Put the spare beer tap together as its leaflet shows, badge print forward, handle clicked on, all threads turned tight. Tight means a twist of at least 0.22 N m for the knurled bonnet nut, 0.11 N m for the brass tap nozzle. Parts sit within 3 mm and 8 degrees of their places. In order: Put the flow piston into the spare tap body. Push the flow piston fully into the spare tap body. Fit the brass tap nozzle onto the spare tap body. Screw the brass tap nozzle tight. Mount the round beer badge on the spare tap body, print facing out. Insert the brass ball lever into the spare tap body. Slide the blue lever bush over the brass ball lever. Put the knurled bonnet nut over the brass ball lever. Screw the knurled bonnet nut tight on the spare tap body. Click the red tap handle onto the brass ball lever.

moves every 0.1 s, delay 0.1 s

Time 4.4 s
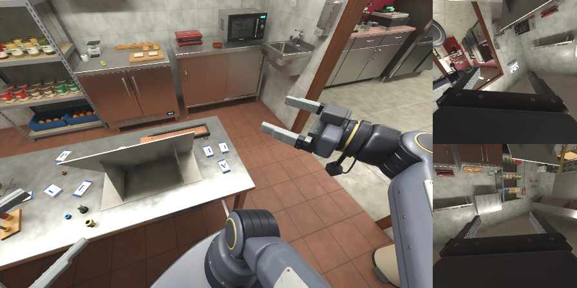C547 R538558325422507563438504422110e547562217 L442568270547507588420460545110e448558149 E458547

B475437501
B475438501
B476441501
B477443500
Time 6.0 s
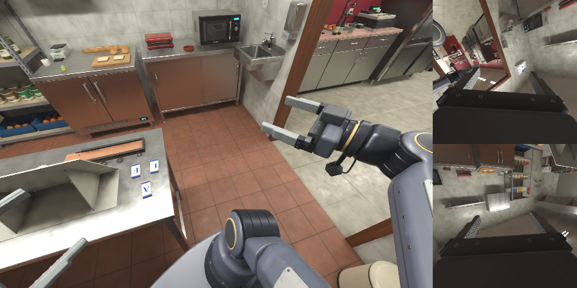C547 R538558325422507563438504422110e549562218 L442568270547507588420460545110e450558150 E458547

B492480500
B493483500
B495487500
B496490500
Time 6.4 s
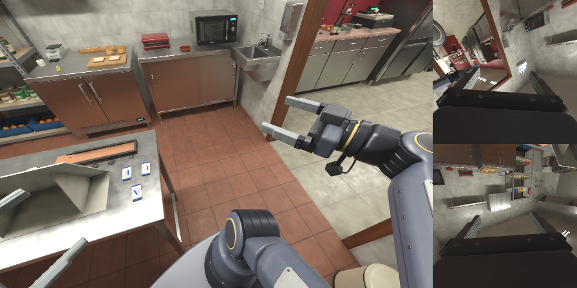C547 R538558325422507562438504422110e550562218 L442568270547507588420460545110e451558150 E458547

B497493500
hold
B500497504
B501491511
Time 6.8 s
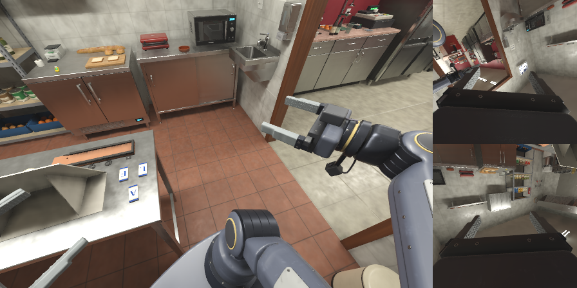C547 R538558325422507562438504422110e550562218 L442568270547507588420460545110e452558150 E458547

B501482520
B501474530
B502466540
B503459549
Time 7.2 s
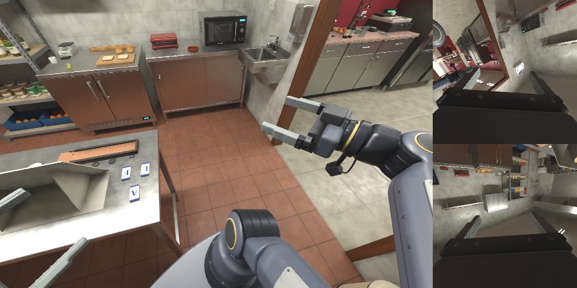C547 R538558325422507563438504422110e549562217 L442568270547507588420460545110e450558150 E458547

B504453557
B505447564
B505441569
B506437575
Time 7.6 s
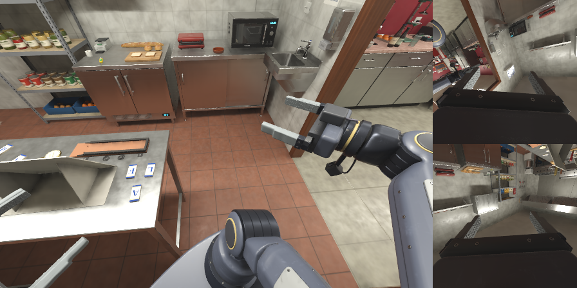C547 R538558325422507563438504422110e551562219 L442568270547507588420460545110e452558151 E458547

B507433579
B507433580
B507431583
B507432582
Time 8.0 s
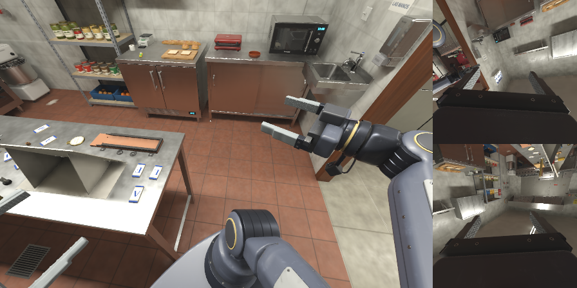C547 R538558325422507563438504422110e550562218 L442568270547507588420460545110e452558151 E458547

B507432580
B507435577
B507437576
B506442570
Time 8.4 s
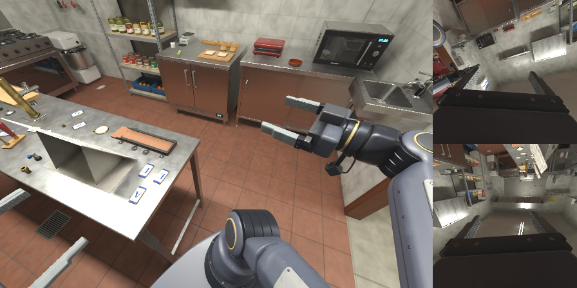C547 R538558325422507562438504422110e547562215 L442568270547507588420460545110e447558150 E458547

B504446564
B503453556
B503459548
B503467540
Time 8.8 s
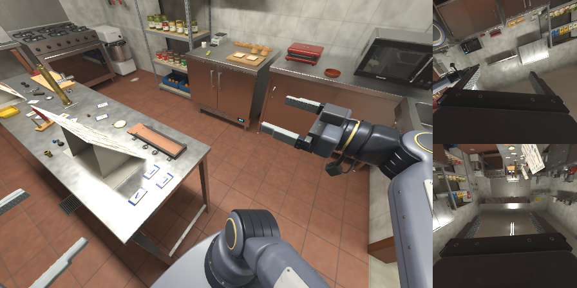C547 R538558325422507562438504422110e548562216 L442568270547507588420460545110e448558150 E458547

B502474531
B501482521
B500491510
R498499499 B500496504
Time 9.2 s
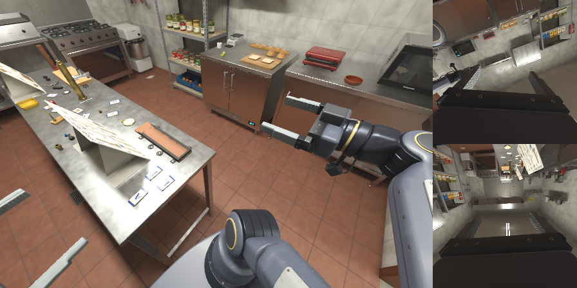C547 R538558325422507562438504422110e550562218 L442568270547507588420460545110e451558150 E458547

B500493504
B500485507
B500476511
B500467515
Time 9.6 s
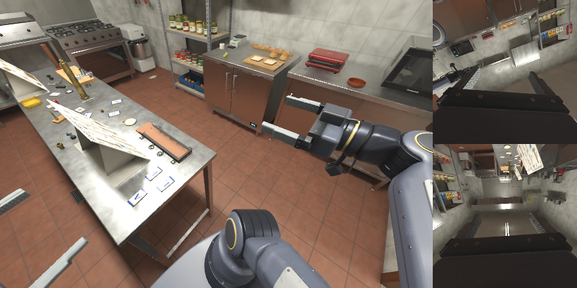C547 R538557325422507563438504422110e550562218 L442568270547507588420460545110e451558150 E458547

B500460519
B500455522
B500449525
B500444526
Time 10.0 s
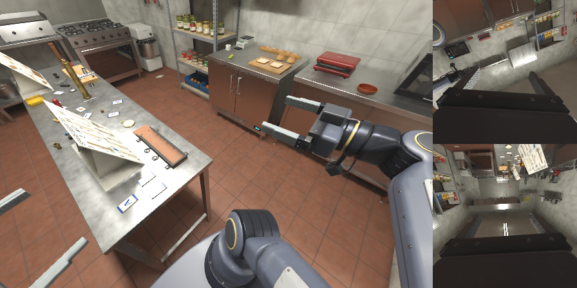C547 R538558325422507563438504422110e549562216 L442568270547507588420460545110e449558149 E458547

B500438529
B501433532
B501431533
B501428534
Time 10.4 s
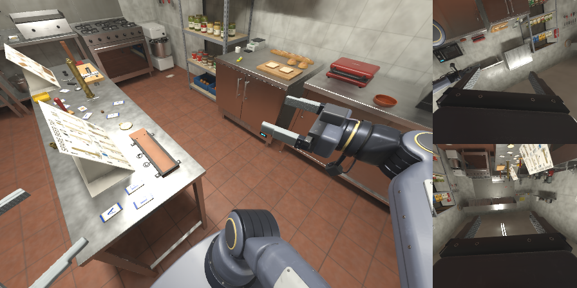C547 R538557325422507563438504422110e548562215 L442568270547507588420460545110e448558149 E458547

B501428534
B501428535
B501427535
B501428534
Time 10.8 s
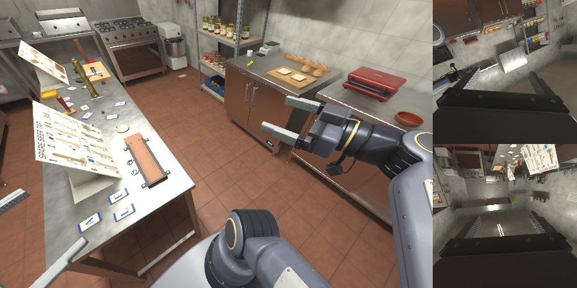C547 R538558325422507563438504422110e548562215 L442568270547507588420460545110e448558149 E458547

B501431533
B501435532
B501440529
B500445526
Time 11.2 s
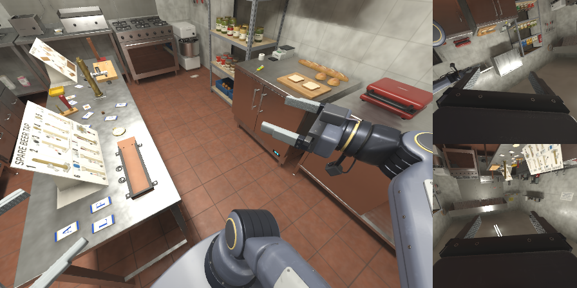C547 R538558325422507562438504422110e548562215 L442568270547507588420460545110e448558149 E458547

B500450523
B500456521
B500462518
B500470515
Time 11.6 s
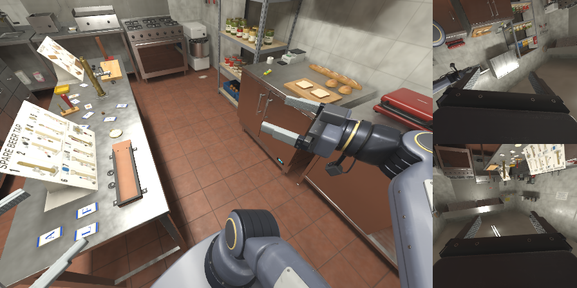C547 R538558325422507562438504422110e550562218 L442568270547507588420460545110e452558150 E458547

B500478511
B500486507
hold
B500496504
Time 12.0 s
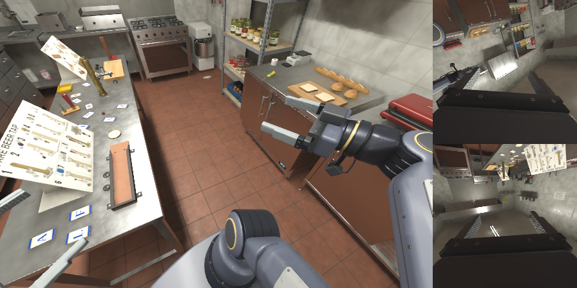C547 R538558325422507562438504422110e550562218 L442568270547507588420460545110e451558150 E458547

B500491510
B500482518
B500475525
B500467533
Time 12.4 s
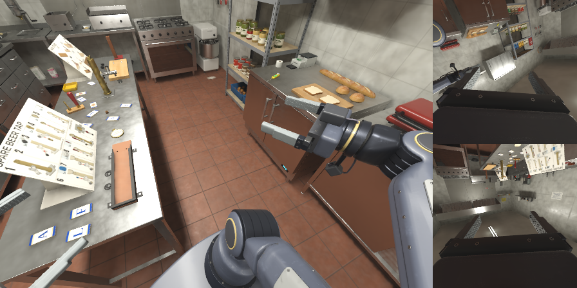C547 R538557325422507563437504422110e550562217 L442568270547507588420460545110e451558150 E458547

B500460541
B501455546
B502449553
B502444558
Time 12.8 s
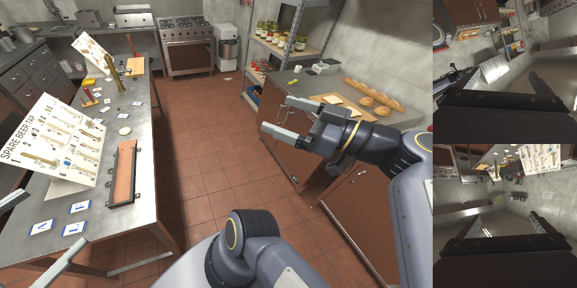C547 R538557325422507563438504422110e549562216 L442568270547507588420460545110e449558150 E458547

B502439564
B502435567
B503432570
B504428574
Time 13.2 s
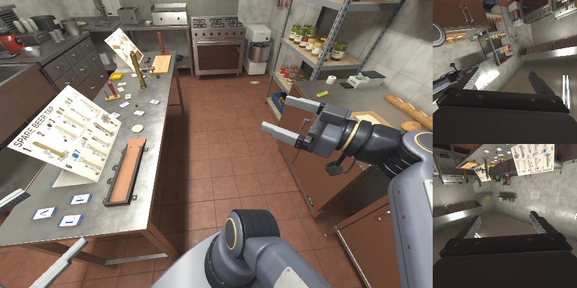C547 R538557325422507563438504422110e551562219 L442568270547507588420460545110e452558151 E458547

B504429574
B503427576
B503427576
B503429573
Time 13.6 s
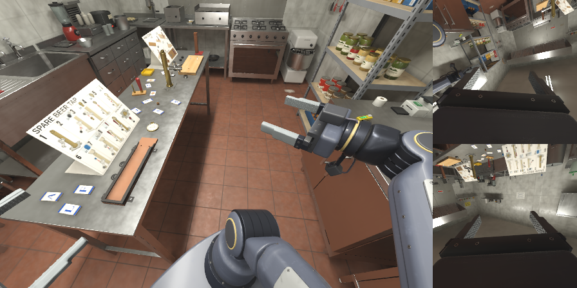C547 R538558325422507563438504422110e547562215 L442568270547507588420460545110e447558150 E458547

B504430573
B503433570
B503435567
B502438564
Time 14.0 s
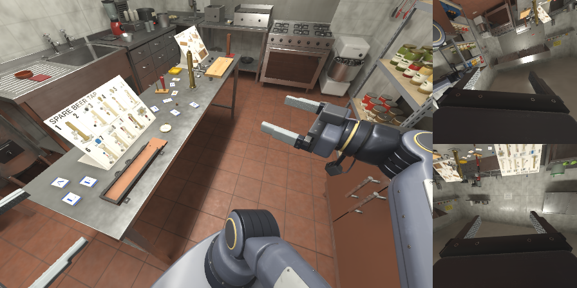C547 R538558325422507562438504422110e551562218 L442568270547507588420460545110e452558151 E458547

B502445557
B501451551
B501455547
B501461540
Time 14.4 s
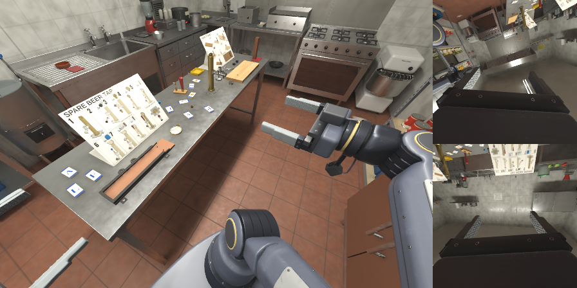C547 R538558325422507562438504422110e550562218 L442568270547507588420460545110e452558150 E458547

B500468533
B500475525
B500484517
B500491509
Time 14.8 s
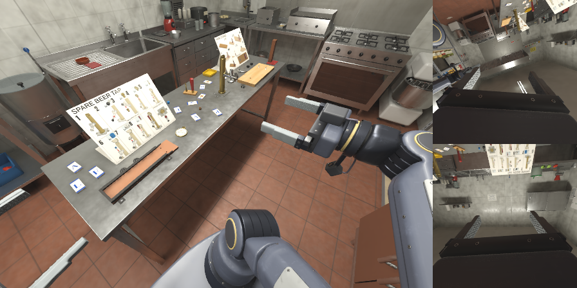C547 R538558325422507562438504422110e550562218 L442568270547507588420460545110e451558150 E458547

B500496504
B501492503
B503482507
B504471511
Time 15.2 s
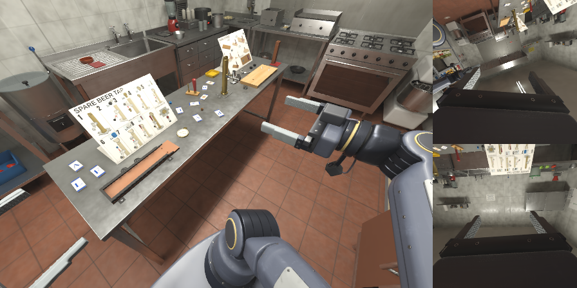C546 R538557325422507563438504422110e551562218 L442568270547507588420460545110e452558151 E458547

B506463514
B507455517
B509448521
B510442524
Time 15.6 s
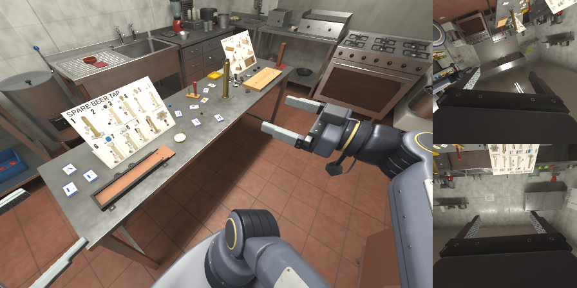C547 R538557325422507563438504422110e549562216 L442568270547507588420460545110e450558149 E458547

B510437526
B510434527
B511430528
B512431527
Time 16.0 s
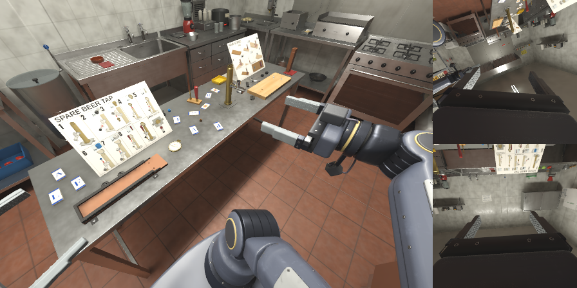C547 R538557325422507563438504422110e548562215 L442568270547507588420460545110e449558148 E458547

B512432527
B511433527
B510438525
B510442523
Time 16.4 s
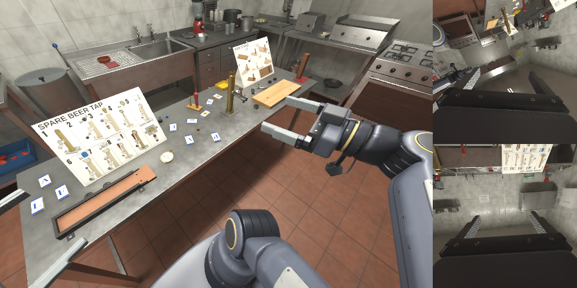C547 R538558325422507563438504422110e548562215 L442568270547507588420460545110e449558148 E458547

B508449520
B507457517
B505465514
B504474511
